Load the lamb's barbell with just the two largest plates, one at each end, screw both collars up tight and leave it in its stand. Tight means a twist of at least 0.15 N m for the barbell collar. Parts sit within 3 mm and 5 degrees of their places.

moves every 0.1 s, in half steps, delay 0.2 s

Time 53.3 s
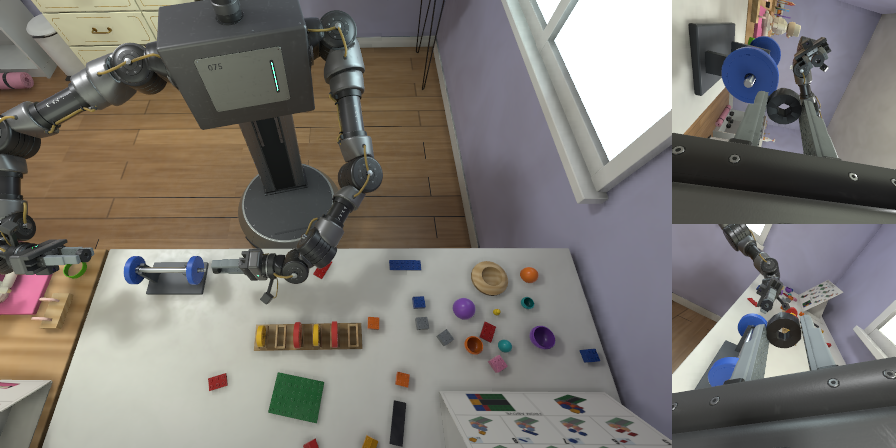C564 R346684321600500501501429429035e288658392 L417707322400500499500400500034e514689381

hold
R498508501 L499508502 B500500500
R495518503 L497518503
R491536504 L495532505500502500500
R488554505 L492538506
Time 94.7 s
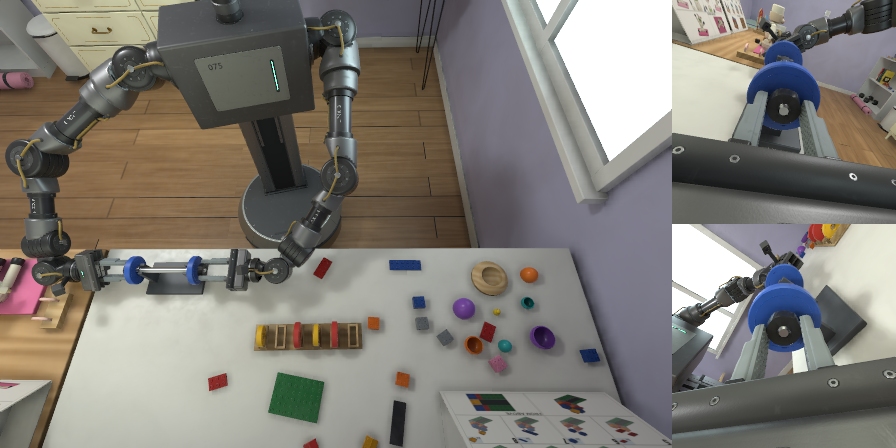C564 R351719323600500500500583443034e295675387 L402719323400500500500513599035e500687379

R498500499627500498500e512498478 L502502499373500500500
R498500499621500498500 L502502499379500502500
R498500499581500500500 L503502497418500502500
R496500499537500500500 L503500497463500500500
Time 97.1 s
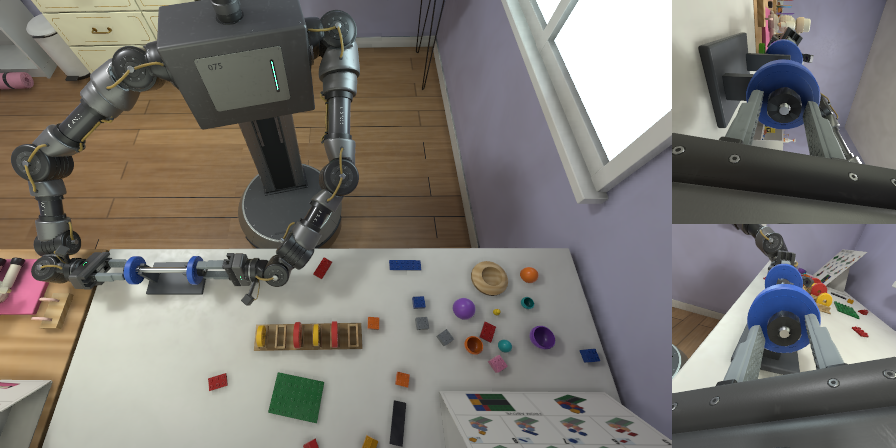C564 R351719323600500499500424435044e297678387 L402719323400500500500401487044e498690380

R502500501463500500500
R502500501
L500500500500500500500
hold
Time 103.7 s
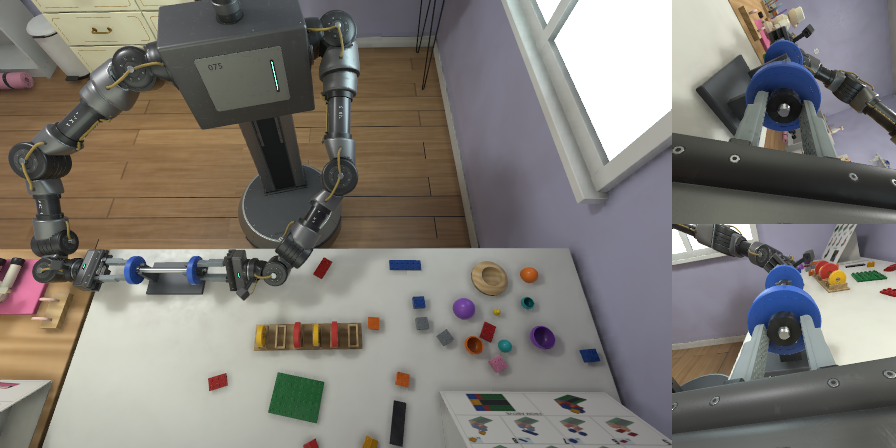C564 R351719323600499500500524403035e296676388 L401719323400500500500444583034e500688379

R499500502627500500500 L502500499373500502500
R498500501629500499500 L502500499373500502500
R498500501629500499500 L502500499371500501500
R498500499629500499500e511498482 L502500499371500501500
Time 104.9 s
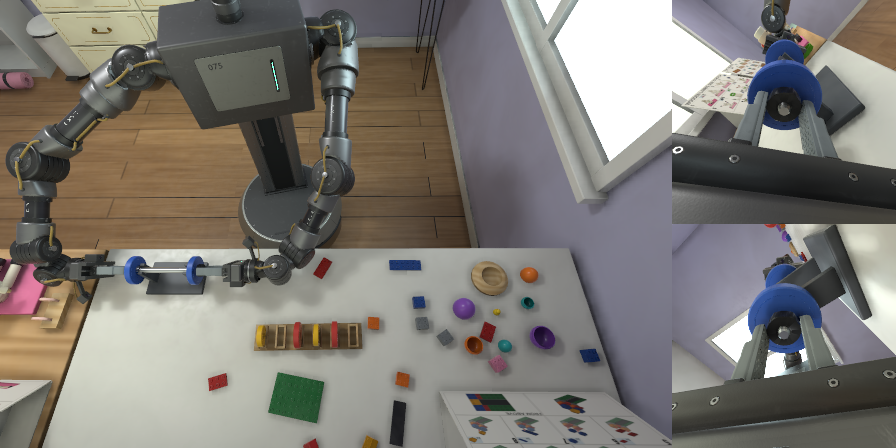C564 R351719323600500499501593537034e298675384 L401719323400500500500590544034e496686378

hold
hold
R500500500502500501526 L500500500498500499526
hold
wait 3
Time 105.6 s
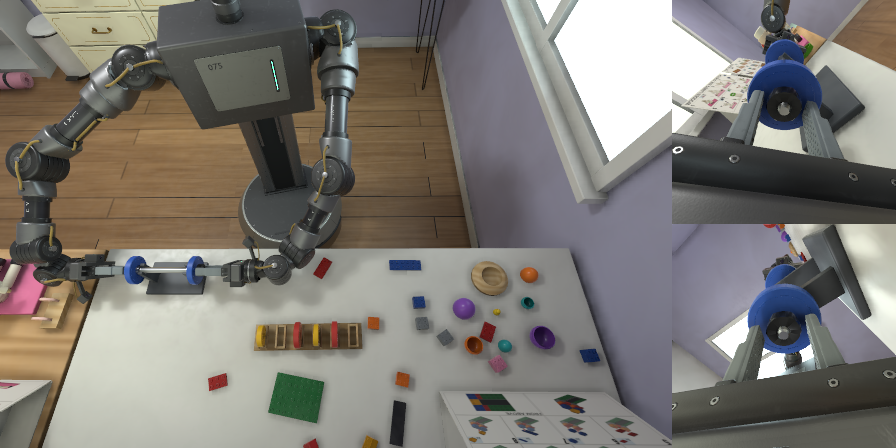C564 R351719323600500499500593538060e297675384 L401719323400500500500590544060e496686378

hold
R498498501 L504498501
R491498502 L508498500
R483496501498500499500 L519496499502500501500
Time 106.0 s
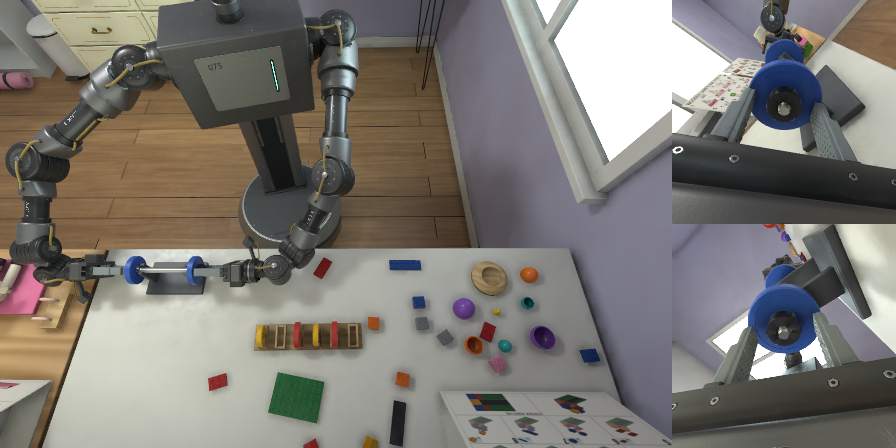C564 R351719323600500499500593538060e297674384 L401719323400500500500590544060e496686378

R473490501496500499500 L529490500504500501500
R466480501490500499500 L537480500510500501500
R465466501481500501500 L537466500519500499500
R468452502473500501500 L533454501527500499500
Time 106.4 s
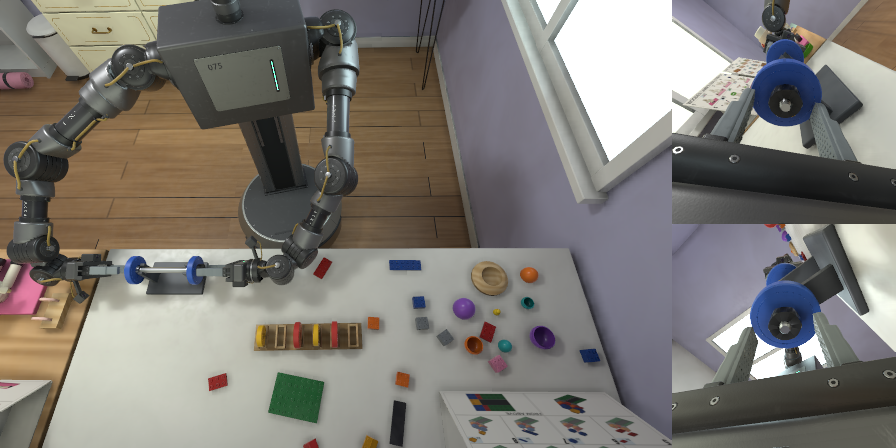C564 R347717323600499499501594535060e297673384 L406717323400500500500589546060e501684377

R473442501465500501500 L527442499534500499500
R479440502465500501500 L522440502535502499500
R481442501465500501500 L521440500535500499500
R485452500471500500500 L516452502529500500500
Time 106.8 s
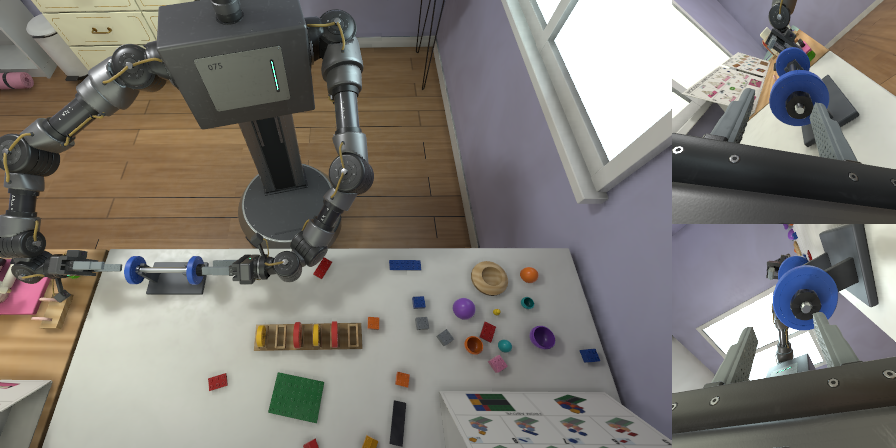C564 R341708323600500499500599516060e292667387 L411708323400500500500578563060e512676375

R490466499479498500500 L513466499521500500500
R494480500487500501500 L506480500512502501500
hold
hold
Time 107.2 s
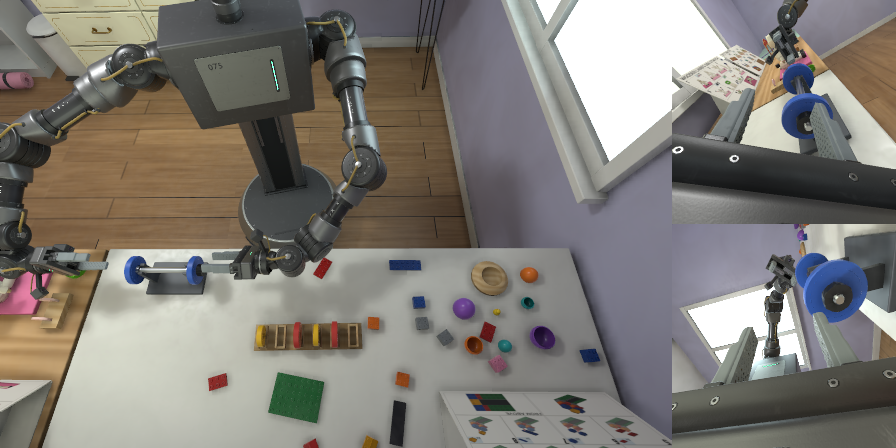C564 R339701323600500500500600501060e290663389 L414701323400501500500568573060e517671374

hold
hold
hold
hold
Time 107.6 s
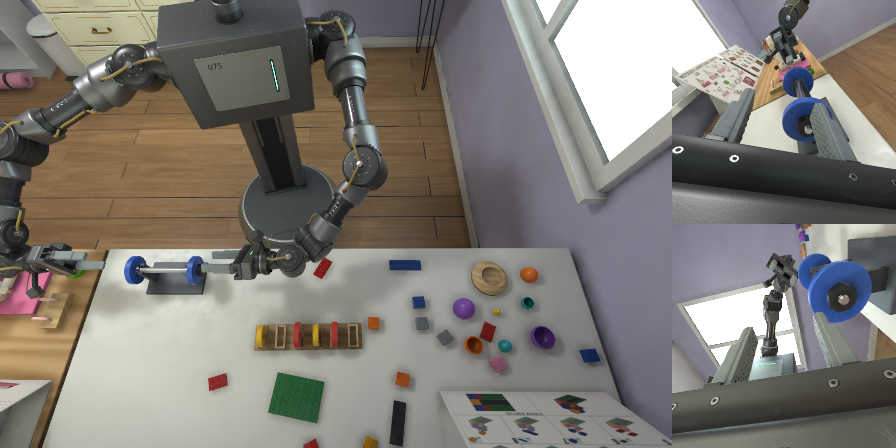C564 R339700323600500499500600500060e290663390 L414700323400500501501567574060e517671374

hold
hold
hold
hold
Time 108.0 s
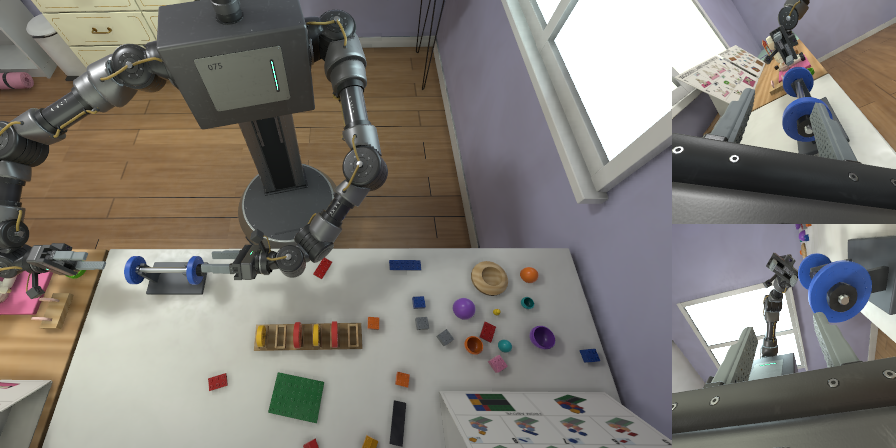C564 R339700323600500499500600500060e290663390 L414700323400500501500567574060e517671374

hold
hold
hold
hold
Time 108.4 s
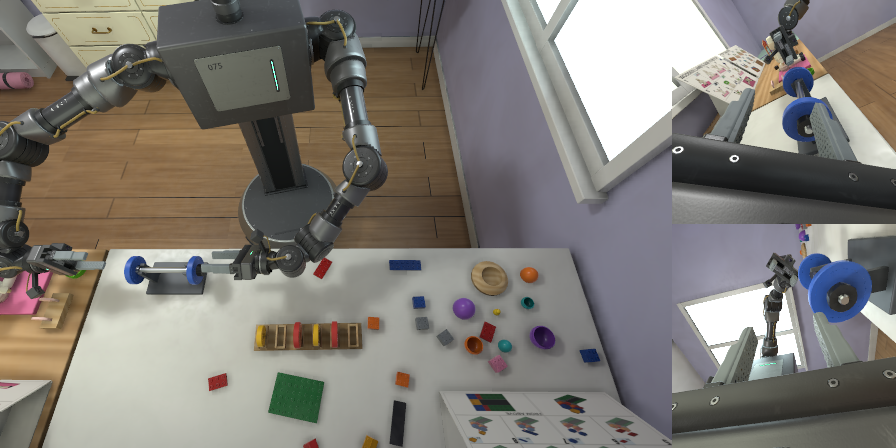C564 R339700323600500499500600500060e290663390 L414700323400500501500567574060e517671374

done
